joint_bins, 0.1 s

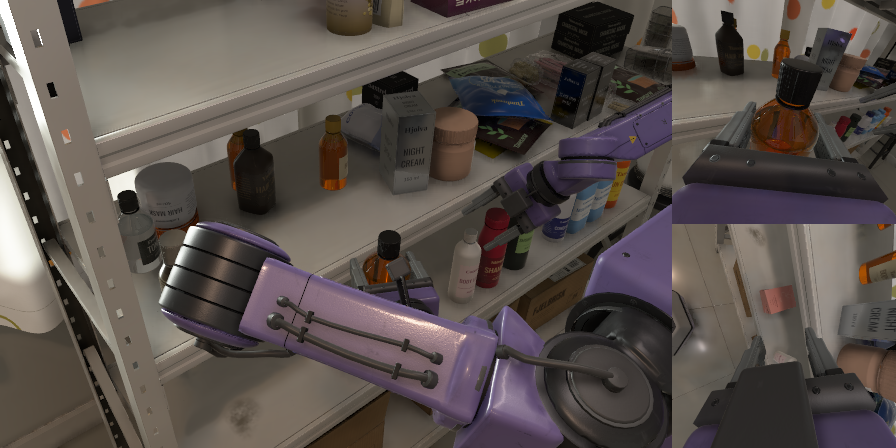R joints 105 64 57 138 28 59 162, 449 -140 953, 55 28 -79, 82 -2 57, 58. L joints 105 34 31 133 -59 89 107, 466 69 969, 88 -46 -14, -47 -88 0, 75. Torso joints 785. Camera -35 563 1605, 61 -49 -62, -62 -78 0

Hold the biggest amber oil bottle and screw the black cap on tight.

127 134 126 130 120 125 129 159 136 135 130 132 141 134 122 177 128
